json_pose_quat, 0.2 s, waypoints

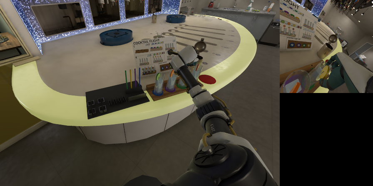R 458 -720 182, 10 -24 -97, 35 -90 26, 30, tips 15 16 124, 15 75 125, 7 45 63, -10 43 56, -22 42 51. Base. Head -35 41. Camera 64 -56 595, 60 -43 -67, -58 -81 0
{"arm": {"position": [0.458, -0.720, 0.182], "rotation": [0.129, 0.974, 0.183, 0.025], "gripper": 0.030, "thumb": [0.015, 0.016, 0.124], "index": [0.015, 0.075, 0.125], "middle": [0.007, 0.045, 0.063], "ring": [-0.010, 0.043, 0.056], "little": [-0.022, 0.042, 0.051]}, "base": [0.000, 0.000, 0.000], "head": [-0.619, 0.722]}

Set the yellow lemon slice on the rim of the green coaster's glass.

{"arm": {"position": [0.458, -0.720, 0.175], "gripper": 0.014, "thumb": [0.016, 0.028, 0.122], "index": [0.016, 0.064, 0.123], "middle": [0.007, 0.044, 0.063], "little": [-0.021, 0.042, 0.051]}, "head": [-0.617, 0.722]}
